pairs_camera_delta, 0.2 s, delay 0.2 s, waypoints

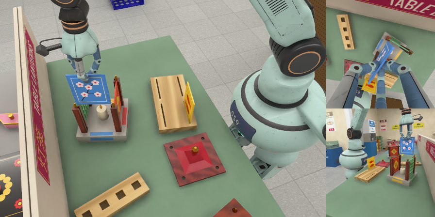R -214 -92 751, -4 68 74, -4 -74 67, 1, tips 0 -11 146, 7 5 145, -5 4 145. Base. Camera 1630, 1 -62 -78

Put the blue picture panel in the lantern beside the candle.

position x=-1 y=+13 z=+16 rotation rx=+0.5 ry=+0.2 rz=-0.2 grip=-1 thumb thumb_x=+0 thumb_y=+8 thumb_z=-5 index index_x=-9 index_y=-5 index_z=-5 middle middle_x=+8 middle_y=-7 middle_z=-6 | base forward=+0 left=+0 turn_left=+0.0
